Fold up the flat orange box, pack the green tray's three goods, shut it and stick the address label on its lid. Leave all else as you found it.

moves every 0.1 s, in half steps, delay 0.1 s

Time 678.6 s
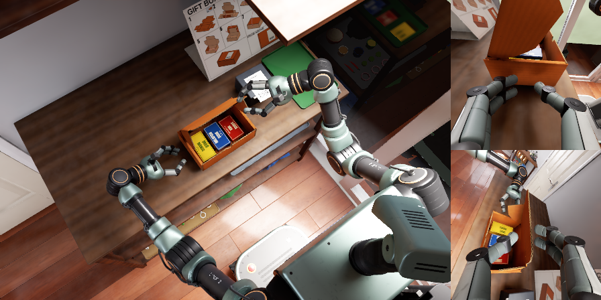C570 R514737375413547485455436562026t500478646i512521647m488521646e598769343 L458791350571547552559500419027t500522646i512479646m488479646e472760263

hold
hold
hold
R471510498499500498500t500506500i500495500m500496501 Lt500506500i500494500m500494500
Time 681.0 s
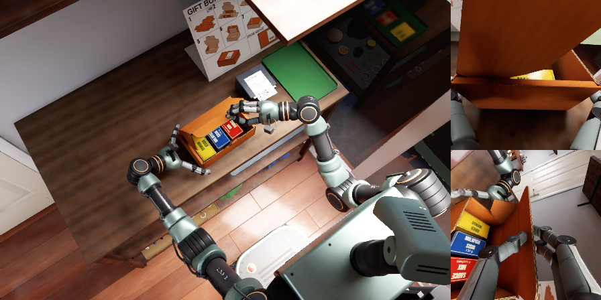C570 R504750370401516501484404522000t500494645i512513648m488506646e600782314 L471797361571547552559500419126t500602625i512396627m488398629e480762270

R501528496530500521500
R497528497530500519500 Li500503502
R496532499530500521500
R493532502530500521500
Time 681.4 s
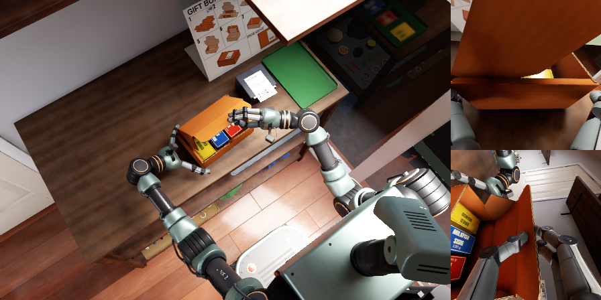C570 R505754370400500503500400501000t500495644i512515648m488507646e605784307 L471797361571547553560500420126t500602625i512398629m488398629e480762270

R491534504530500519500t500511495i500479492
R488534505530500519500
R486532506528500520500t500509496i500478491
R485530508530500521500
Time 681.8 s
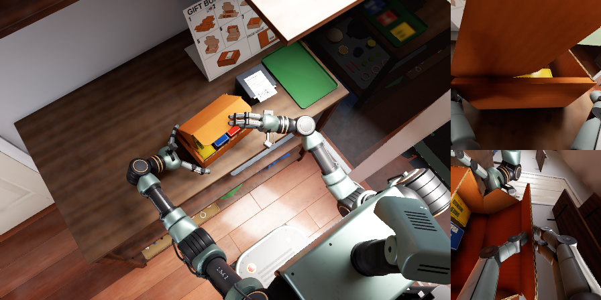C570 R504760371401484501515403480000t500496644i512512647m488509646e607784306 L471797361571547553560499420126t500602625i512398629m488398629e480762269

R485526510530500521500t500510495i500482492m500487495
R484524512528500520500
R484520512526500518500
R490512508516500511500t500512494i500486493
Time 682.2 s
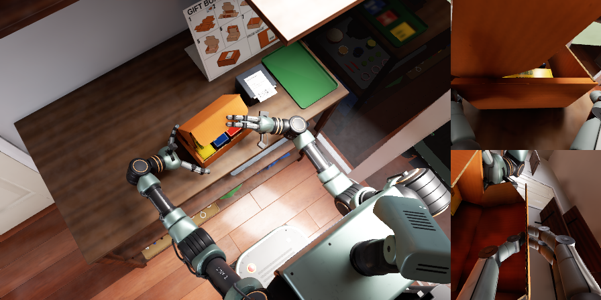C570 R502764373405470496529413461000t500494645i512509646m488509647e604783311 L470797361571547553560500420126t500602625i512398629m488398629e480762269

Li500500499
R496500499500500500500 Li500499499
hold
R499500498499500498500t500509496i500490496m500489496 Lt500495504i500501500m500505503
R502496494490498491500t500503499i500497499m500496499 Lt500488510i500501500m500513508
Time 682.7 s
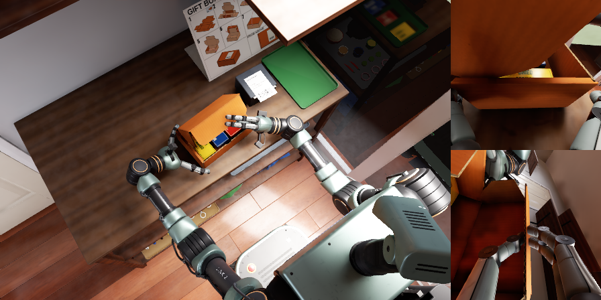C570 R502765374405468496531415458000t500494645i512509646m488509647e604783311 L470797361571547553560500420126t500602625i512398629m488398629e480762269

R505490489479498484500t500499500i500501500m500501500 Lt500488510m500512508
R512482485474500481500t500498500i500502500m500502500 Lt500489509m500512507
R520474481472500480500t500497500i500503500m500503500 Lt500489508i500498499m500506504
R529472483472500480500t500496500i500503500m500503500 Lt500496503i500501500m500500499
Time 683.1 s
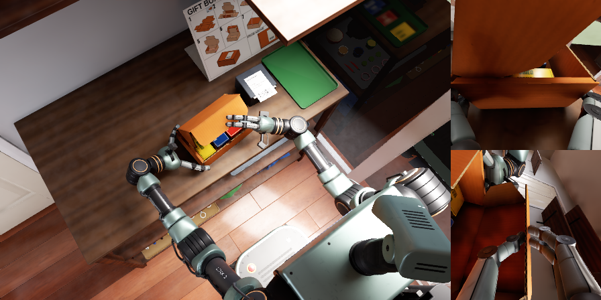C570 R503763372403477499523408469001t500493645i512511647m488512647e606784308 L470797361571547553560500420126t500590636i512401631m488410637e480762269

R537472485474500481500t500492500i500505499m500505499 Lt500499500i500505503m500504502
R545474487474500482500i500505499m500503499 Lt500499500i500507505m500507504
R547476488476498483500i500504499m500501500 Lt500498501i500503503
R533484492484498489500t500498500i500501500 Li500502501m500504502
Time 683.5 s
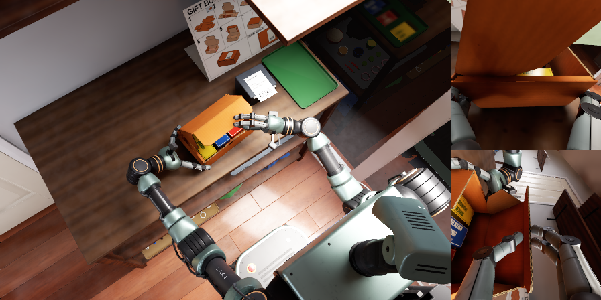C570 R511758369400493503507401490014t500485645i512517646m488516646e617785306 L471797361571547552559500419126t500589636i512403632m488413638e481762269

Ri500498500 Lt500497502m500502502
hold
R499498498 Li500500501m500503502
R501496496498500499500t500495500i500503500m500505499
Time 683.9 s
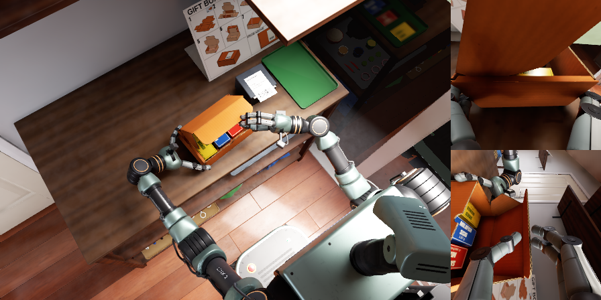C570 R514756368400496502504400495015t500484645i512516646m488516647e618785307 L471797361571547552559500419126t500589636i512404633m488412638e481762269

R503488497488500491500t500487500i500512500m500513499 Lt500495503i500503502m500506503
R502480499478498484500t500485500i500515500m500515500
R501476498473498478500
R501478498471498478500
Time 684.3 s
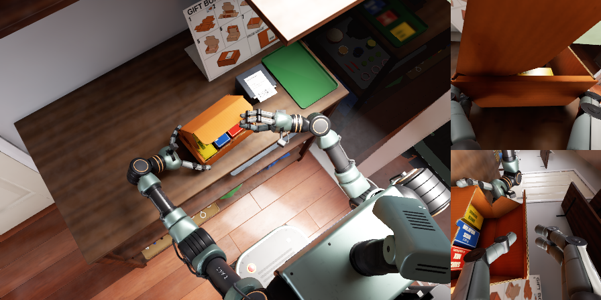C570 R514754368400504501496400506040t500471645i512528646m488528646e617784311 L471797361571547552559500419126t500589637i512404633m488413638e481762269

R502476499470498479500
R502476499471498478500 Lt500494504
R501478498471498478500
R500478500471498478500 Lt500492504i500503502m500506503
